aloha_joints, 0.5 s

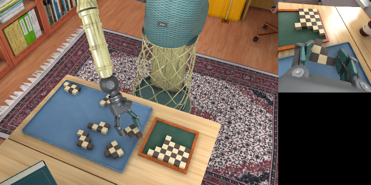R joints 122 9 27 96 52 -8 73, 849 70 92, 34 57 -75, 86 -51 0, 76. Torso joints 633. Camera 1443 337 1057, -63 -24 -74, -37 93 2
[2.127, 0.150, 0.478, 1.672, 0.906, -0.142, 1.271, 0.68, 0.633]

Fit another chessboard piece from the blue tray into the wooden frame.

[2.092, -0.008, 0.398, 1.467, 0.758, -0.516, 1.266, 0.59, 0.633]
